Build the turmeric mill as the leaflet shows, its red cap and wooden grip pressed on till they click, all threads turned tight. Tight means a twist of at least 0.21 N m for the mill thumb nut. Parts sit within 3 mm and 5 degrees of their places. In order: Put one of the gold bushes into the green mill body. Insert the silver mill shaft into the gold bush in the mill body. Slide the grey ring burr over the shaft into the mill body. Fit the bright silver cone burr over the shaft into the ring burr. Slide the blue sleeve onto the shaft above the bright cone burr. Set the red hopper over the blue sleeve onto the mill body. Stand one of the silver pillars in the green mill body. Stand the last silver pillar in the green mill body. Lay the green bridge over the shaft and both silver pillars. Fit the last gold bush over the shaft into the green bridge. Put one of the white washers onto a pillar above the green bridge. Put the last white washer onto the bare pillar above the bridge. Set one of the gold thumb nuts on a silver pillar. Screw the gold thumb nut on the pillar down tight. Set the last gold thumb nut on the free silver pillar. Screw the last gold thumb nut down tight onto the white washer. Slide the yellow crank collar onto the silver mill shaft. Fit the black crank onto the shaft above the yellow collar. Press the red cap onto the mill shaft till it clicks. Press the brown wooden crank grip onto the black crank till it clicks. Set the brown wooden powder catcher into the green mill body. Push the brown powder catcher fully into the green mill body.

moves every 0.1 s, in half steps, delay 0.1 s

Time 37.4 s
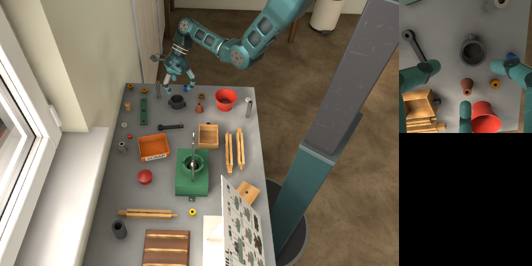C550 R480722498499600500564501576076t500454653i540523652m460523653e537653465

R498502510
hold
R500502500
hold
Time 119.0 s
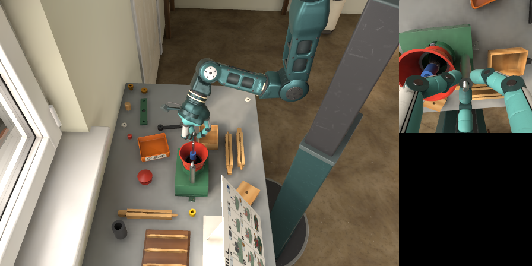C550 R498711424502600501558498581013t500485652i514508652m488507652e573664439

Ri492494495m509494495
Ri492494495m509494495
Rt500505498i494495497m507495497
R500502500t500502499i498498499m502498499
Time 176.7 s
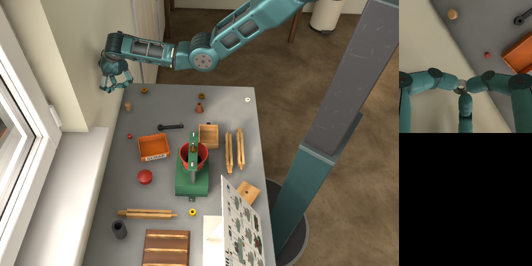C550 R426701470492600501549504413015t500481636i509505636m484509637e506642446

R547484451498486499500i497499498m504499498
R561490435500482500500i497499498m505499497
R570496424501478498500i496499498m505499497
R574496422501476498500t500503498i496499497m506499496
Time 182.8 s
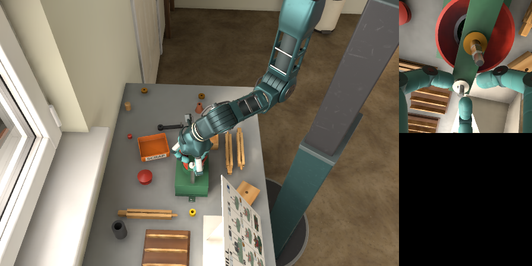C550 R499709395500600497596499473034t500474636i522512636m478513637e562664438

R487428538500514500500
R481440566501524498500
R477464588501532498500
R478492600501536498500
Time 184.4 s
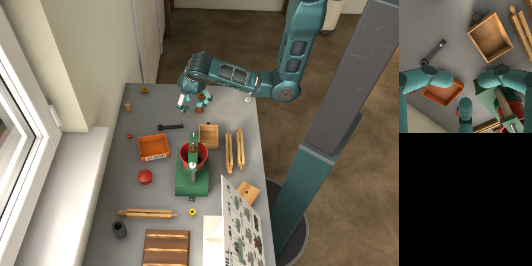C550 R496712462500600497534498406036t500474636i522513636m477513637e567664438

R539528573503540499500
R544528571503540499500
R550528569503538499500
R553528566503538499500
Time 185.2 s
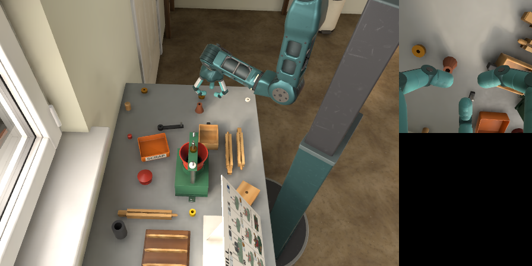C550 R517723490500600499479499402036t500474636i522513636m477513637e568664435

R578530556503540499500
R584532552503538499500
R587532549503538499500
R591534546503538499500
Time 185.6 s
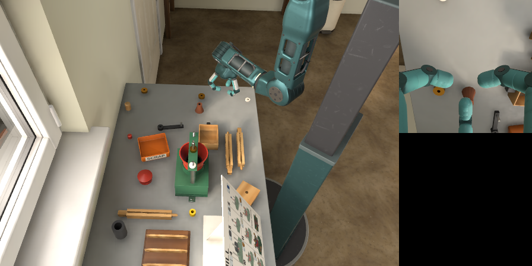C550 R534730501499600499453499412036t500474636i522513636m477513637e566664435

R594534544503538499500
R587538536501534498500
R575542528501526498500
R549542518501516498500
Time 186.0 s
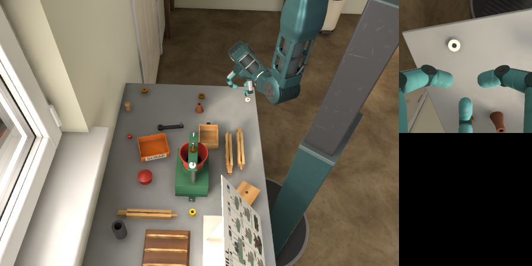C550 R552738509499600499432499427036t500474636i522513636m477513637e563664437

R524538509501508498500
R507526503
R502514501503502499500
hold
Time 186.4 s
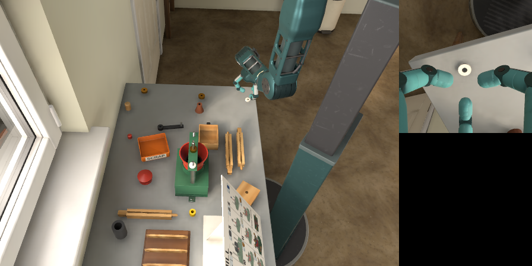C550 R557745511500600500428499430036t500474636i522513636m477513637e563664439

R498502499
hold
hold
R502520501
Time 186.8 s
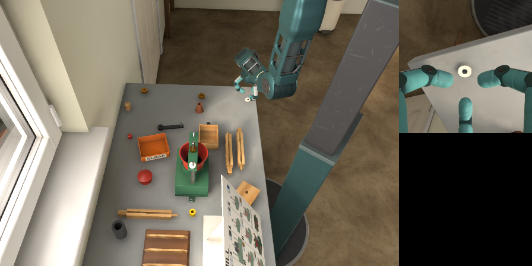C550 R557745511500600500428500431036t500474636i522513636m477513637e563664439

R502538501498500499500
R502542501
R499532502
R500524500
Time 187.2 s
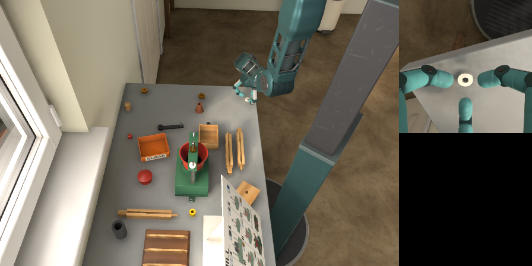C550 R557752511500600499428499431036t500474636i522513636m477513637e561664443

R500518500
R500510500
hold
hold
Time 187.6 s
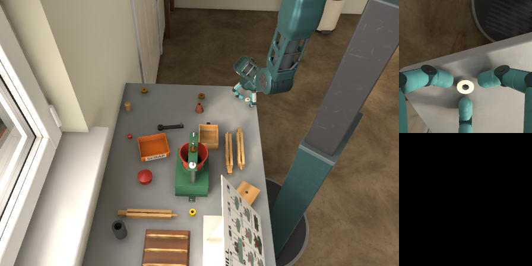C550 R557755511500600500428500431036t500474636i522513636m477513637e561664445

hold
Rt500506500i496498500m505497500
hold
Ri496498500
Rt500503500i496498500m505497500
Rt500503500i496498500m505497500
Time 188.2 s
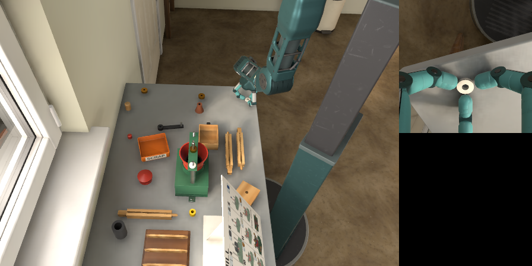C550 R557755511500600500428500431024t500480637i518510636m482510637e561664444

Rt500503500i496498500m505497500
Rt500504500i496498500m505497500
Rt500504500i496498500m505497500
Rt500500499i498499499m502499498
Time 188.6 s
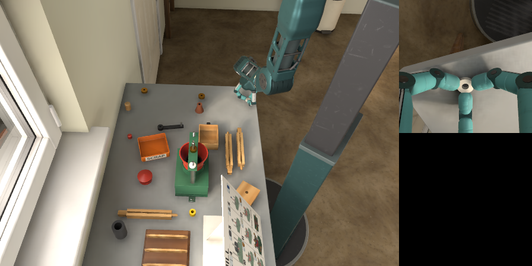C550 R557755511500600500428500431016t500483637i515509637m487508638e561664444

Rt500501497i496497496m504498495
R500490500t500502497m505497495
R500470500500498500500m504498497
R485448500500492500500
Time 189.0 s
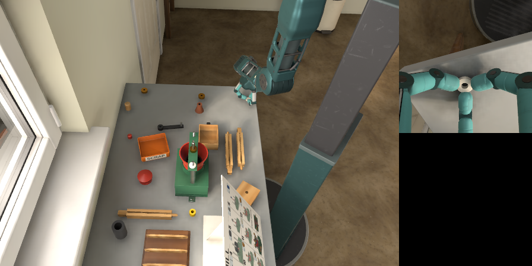C550 R557752511500600500428500431016t500482636i514508636m487507636e562664443

R460436497500484500500
R432436490500472500500
R412444486500460500500
R399454480500452500500
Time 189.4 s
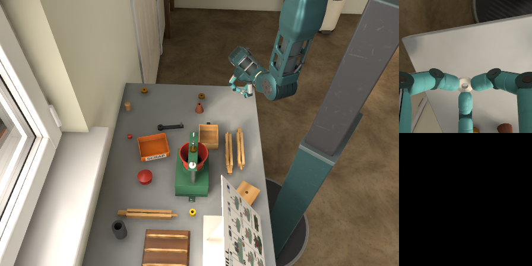C550 R545740509500600500442500419016t500482636i514508636m487507636e563664438

R394458477500450500500
R396460472499446502500
R398458464497442501500
R402460455497440501500
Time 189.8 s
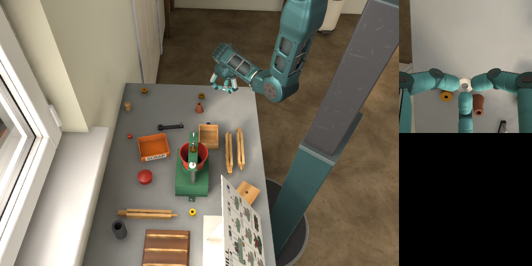C550 R526732505501600500471501404016t500482636i514508636m487507636e563664438

R405460447499438502500
R411460439499436502500
R417458431499432502500
R428460423497432501500
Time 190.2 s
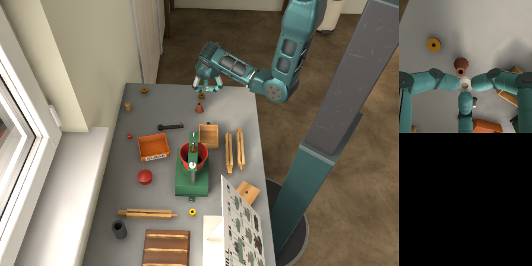C550 R506722491501600501522500402016t500482636i514508636m487507636e564664438

R440460415497432501500
R452460408497432501500
R462460401499432502500
R473460395499434502500
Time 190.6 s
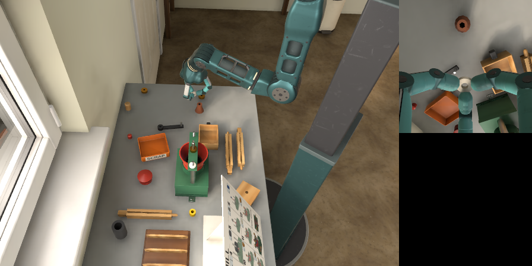C550 R495714473501600501564500423016t500482636i514508636m487507636e568664437

R483460393497436501500
R492460393497440501500
R501460393497442501500i497497497m503497498
R508460391497446501500i497497497m503497498
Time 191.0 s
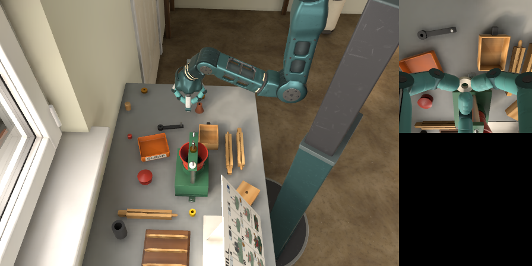C550 R493706451500600501591501458016t500482636i514508636m487507636e573664438

R515460392496448498500i497497497m503497498
R519464396496452498500i497497498m503497498
R521474406498458499500i497497498m503497498
R517492429498468499500i497497498m503497498
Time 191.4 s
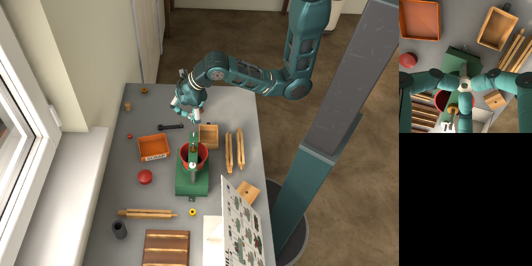C550 R497698430500600501600500491016t500482636i514508636m487507636e575663442

R510514459498482499500i497497498m503497498
R505524485i497497498m503497498
R502518496498498499500i497497498m503497498
R499508497i497497498m503497498
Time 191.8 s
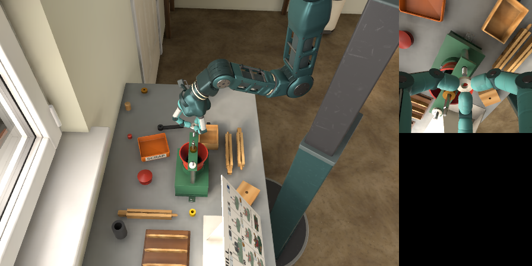C550 R498701424501600500600499499016t500482636i514508636m487507636e576663443

Ri497496498m503497498
Ri497496498m503497498
Ri497496498m503497498
Ri497496497m503497498
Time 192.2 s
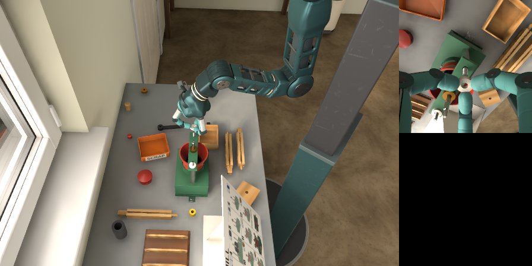C550 R498702424501600500600499500016t500482636i514508636m487507636e576663443

R502506501i497496497m503497498
R503516499i497496497m503497498
R503522497i497496497m503497498
R501522498499500502500i497496497m503497498
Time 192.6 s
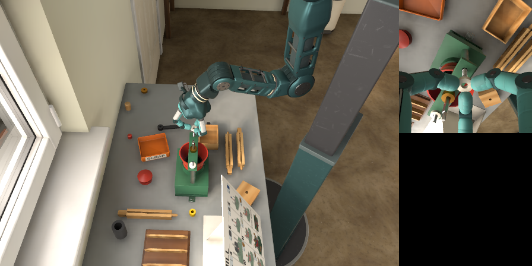C550 R498704424501600500600499499016t500482636i514508636m487507636e576663443

R500516500i497496497m503497498
Ri497496497m503497498
Ri497496497m502497498
Ri497496497m502497498
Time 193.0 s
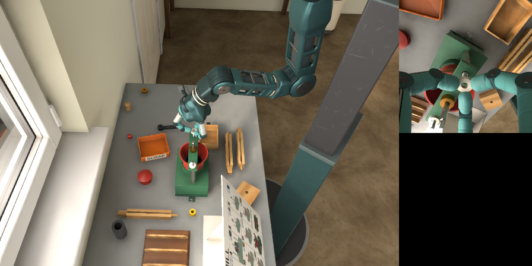C550 R499706424500600500600500499016t500482636i514508636m487507637e578663444

Ri497496497m502497498
Rt500502499i498497498m502497498
R503502499498500499500i498497498m502497498
R503504499i498497498m502497498
R500506500i498497498m502497498
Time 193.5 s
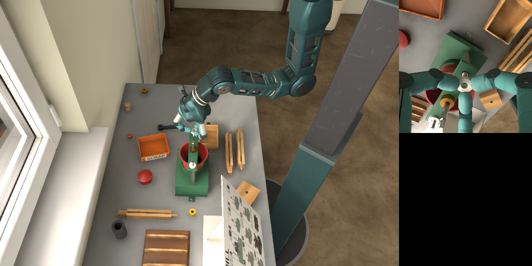C550 R499707424500600499600500499016t500482636i514508636m487507637e578663444

R500510500t500503499i498496498m502497498
R500512500i498496498m502497498
R500516500i498496498m503497498
R500520500i497496497m503497497
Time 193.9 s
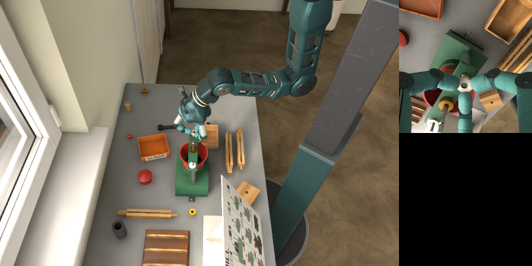C550 R499709424500600499600500499016t500483636i514508636m487507637e578663444

R500516500t500503498i497496498m503497498
R500508500i498496498m503497498
Ri498496498m503497498
Ri498496497m503497497
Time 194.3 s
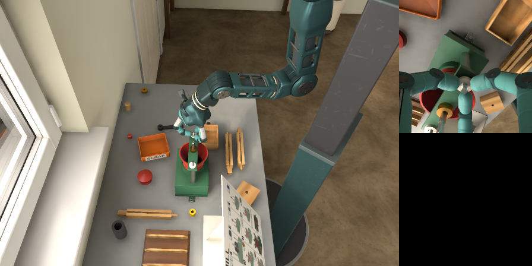C550 R499711424500600499600500499016t500483636i514508636m487507637e579663444

Ri498496497m502497497
R500500500t500501499i499498499m501498499
R500502500t500501500i500500501m500500501
R500504500t500499500i501501500m499500500
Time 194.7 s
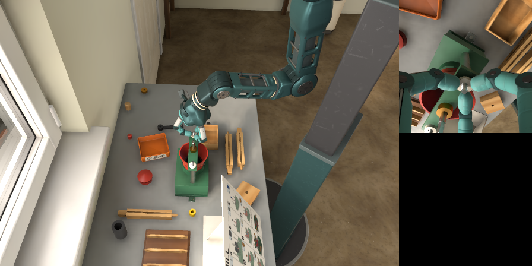C550 R499711424500600499600500499016t500483636i514508636m487508636e579663444

Rt500498500i502501500m498501500
Rt500496500i503501500m497502500
Rt500492500i507504500m492505500
R500490500t500494500
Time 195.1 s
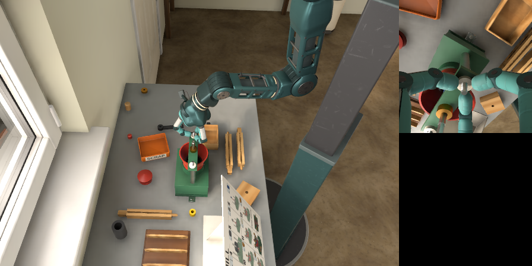C550 R499712424500600499600500499021t500480636i517510636m485509637e579663444

R500474500
R500460500i502501501
R500456500
R500466500
